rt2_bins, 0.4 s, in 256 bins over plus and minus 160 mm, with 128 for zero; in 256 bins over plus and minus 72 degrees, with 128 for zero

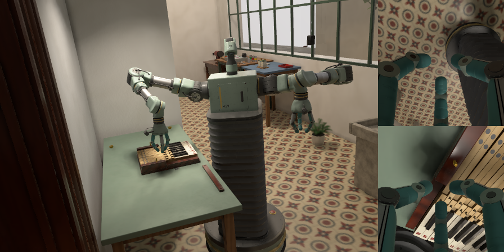R 317 -395 127, 7 -3 -100, -90 -43 -5, 27, tips 0 -21 147, 18 11 147, -18 11 146. L 363 330 224, 1 0 -100, 52 -85 0, 32, tips 0 24 147, 20 -12 147, -21 -12 147. Base. Camera 1843 129 771, -92 -21 -31, -19 98 -12

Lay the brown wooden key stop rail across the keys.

0 132 128 127 128 129 128 208 128 128 128 128 128 128 128 128 128 132 129 126 128 129 128 199 128 128 128 128 128 128 128 128 128 128 128 128
